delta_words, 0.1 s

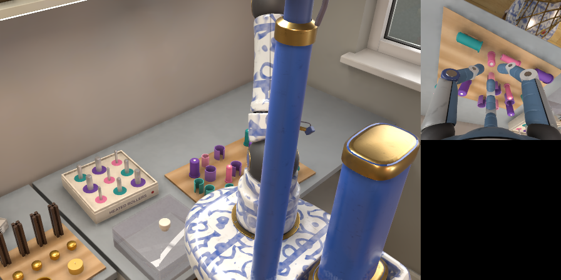R 225 857 1184, 0 100 0, -81 0 -58, 29, tips 0 -23 146, 20 11 146, -19 11 146. Base. Camera 1750, 1 56 83, 100 -2 0

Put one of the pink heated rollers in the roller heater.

R down 18 near 1 tipaway 0 open 1t500500500i501500500m499500500 B500500500
